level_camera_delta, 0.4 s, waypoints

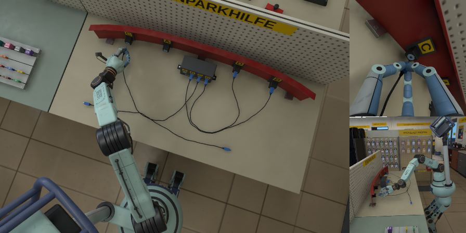R -258 1131 494, 28 43 86, 89 -44 -7, 4, tips 0 -14 145, 3 1 144, -12 7 145. Base. Camera 1193, 0 99 13, 100 0 0

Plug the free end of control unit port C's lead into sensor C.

R506499519498502501496t499515491i496498498m517482485 B500500500
